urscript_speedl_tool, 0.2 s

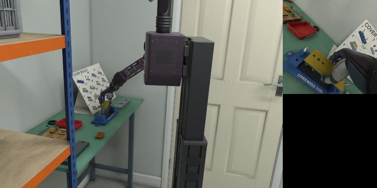R -205 564 1593, 0 100 1, -96 0 28, 45, tips 13 11 105, 18 68 106, 4 68 105, -10 68 102, -23 64 92. Base. Camera 663, 1 30 96, 100 -4 0

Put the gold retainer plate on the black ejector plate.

speedl(in_tool([-0.005, 0.002, 0.013, 0.00, 0.05, 0.00]), a=5)
rq_move(159)
set_thumb([0.000, 0.000, 0.000])
set_index([0.000, 0.000, 0.000])
set_middle([0.000, 0.000, 0.000])
set_ring([0.000, 0.000, 0.000])
set_little([0.000, 0.000, 0.000])
set_base([0.000, 0.000, 0.00])
